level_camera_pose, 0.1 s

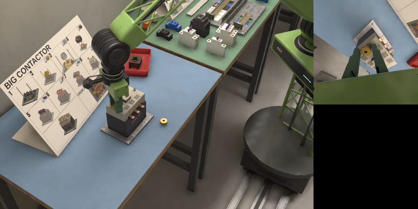R -126 896 864, 0 100 0, -51 0 86, 32. Base. Camera 1024, 1 71 70, 100 -1 0
R469724466500600500449500586032 B500500500

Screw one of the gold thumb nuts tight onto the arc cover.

R469724466500600500423500564032
